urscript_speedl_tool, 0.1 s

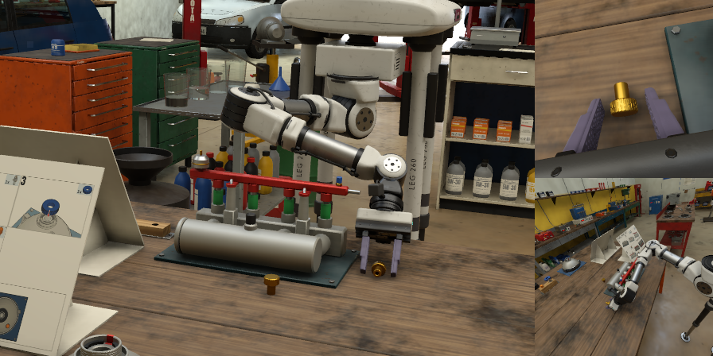R 242 559 1519, -15 71 -69, -98 0 22, 49. Base. Camera 575, 1 24 97, 100 -4 0

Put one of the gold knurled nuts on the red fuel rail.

speedl(in_tool([0.000, 0.000, 0.000, 0.00, 0.00, 0.00]), a=5)
rq_move(235)
set_base([0.000, 0.000, 0.00])
